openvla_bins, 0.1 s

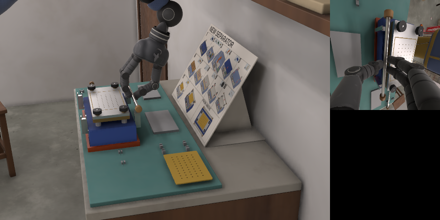R -99 -56 1410, -43 86 27, -87 -32 -37, 5, tips 0 -14 176, 15 13 177, -15 13 178. Base. Camera 650, -2 -91 -41

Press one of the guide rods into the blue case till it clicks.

128 128 128 128 128 128 0 128 128 128 128 128 128 128 128 128 128 128 128
